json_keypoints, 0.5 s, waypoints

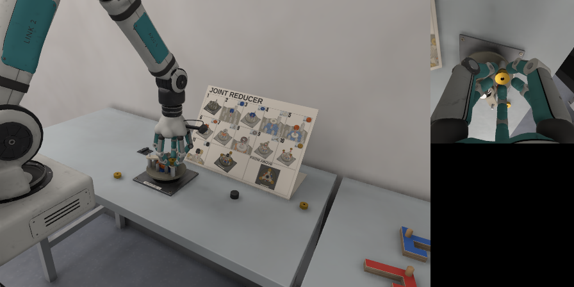R 493 -57 103, 0 0 -100, -77 64 0, 32, tips 0 -24 147, 23 -8 146, 14 20 146, -14 19 146, -23 -8 146. Base. Camera -175 -571 565, 79 43 -43, 50 -86 5
{"arm": {"points": [492.9, -56.7, 222.5, 512.6, -74.1, 102.5, 472.5, -40.3, 102.5], "thumb": [0.0, -24.3, 146.6], "index": [23.2, -7.6, 146.4], "middle": [14.2, 19.7, 146.3], "ring": [-14.2, 19.5, 146.5], "little": [-23.2, -7.6, 146.1]}, "base": [0.0, 0.0, 0.000]}

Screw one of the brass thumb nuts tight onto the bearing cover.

{"arm": {"points": [491.6, -57.2, 221.9, 510.4, -64.4, 102.0, 473.9, -50.7, 101.8], "thumb": [0.0, -20.1, 145.7], "index": [14.9, -4.6, 146.6], "middle": [11.7, 15.2, 146.7], "ring": [-9.1, 12.5, 146.7], "little": [-15.0, -5.2, 146.4]}, "base": [-0.2, 0.4, 0.001]}
